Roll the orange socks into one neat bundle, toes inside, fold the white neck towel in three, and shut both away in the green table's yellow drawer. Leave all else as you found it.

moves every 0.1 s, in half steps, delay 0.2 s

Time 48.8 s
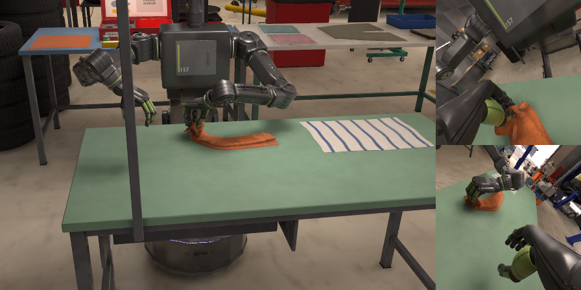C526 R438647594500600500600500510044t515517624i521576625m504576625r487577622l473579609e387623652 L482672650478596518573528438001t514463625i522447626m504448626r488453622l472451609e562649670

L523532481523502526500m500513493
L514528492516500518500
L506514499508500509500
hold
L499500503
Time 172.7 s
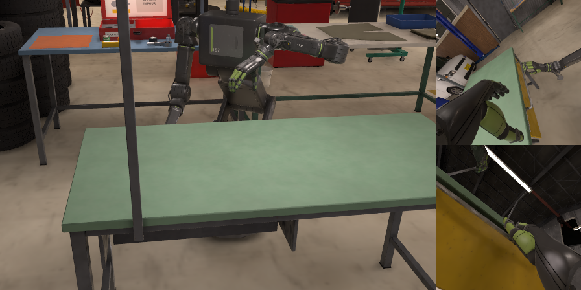C526 R452711686515511402502401489000t565595580i523580605m505581608r487578606l464612597e456692795 L527652696492600496591509541088t515505624i521402626m504402625r488402621l472401605e623622728

hold
hold
R500500504506498501500m500504503l502481506
R498500520m499504504l504460498
R495496541m500504503l503461494e519518549
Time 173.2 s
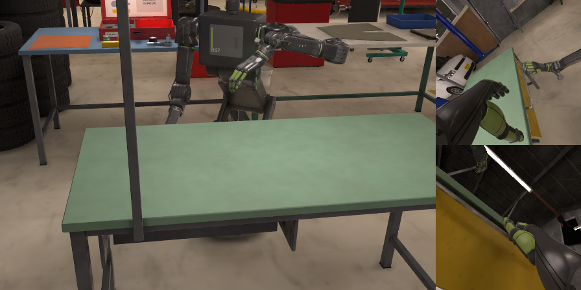C526 R452711686515512402502401488000t565595580i523580605m505581609r487578606l464612597e456692796 L527652696492600496591509541088t515505624i521402626m504402625r488402621l472401605e623622728

R489494561503500501500m500501500e527520566
R486482572510500501500m500499499e520520593
R486468577518500503500l500497497
R487456581525500503500
R487448578528498504500
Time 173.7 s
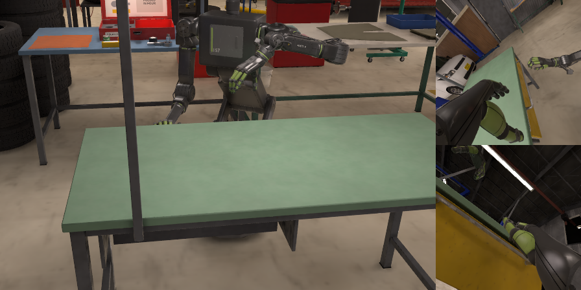C526 R450709700516520403503402481000t565595580i523580605m505585611r487578606l468570593e460697811 L527652696492600497591509541088t515505624i521402626m504402625r488402621l472401605e623622728

R491452565524498504500
R493462546515500502500
R497478525507500500500
hold
hold
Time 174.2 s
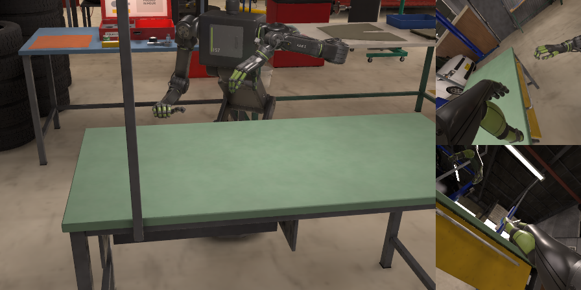C526 R447699717515540410506408461000t565595580i523580605m505584611r487578606l468568591e451695840 L527652696492600496591509541088t515505624i521402626m504402625r488402621l472401605e623622728

hold
hold
hold
R498498501
hold
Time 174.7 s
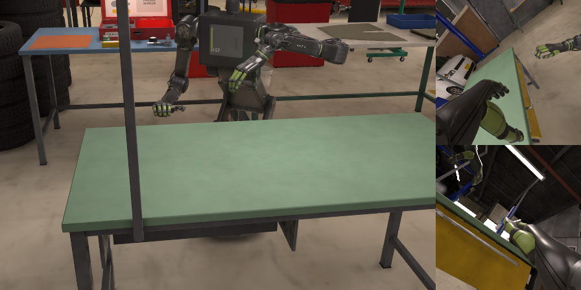C526 R448699717516540410506408461000t565595580i523580605m505584611r487578606l468568591e450695841 L527652696492600496591509541088t515505624i521402626m504402625r488402621l472401605e623622728

hold
hold
hold
hold
hold
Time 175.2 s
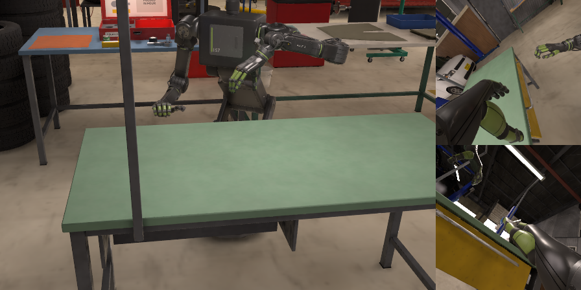C526 R448699717516540410506408461000t565595580i523580605m505584611r487578606l468568591e450695841 L527652696492600496591509541088t515505624i521402626m504402625r488402621l472401605e623622728

done
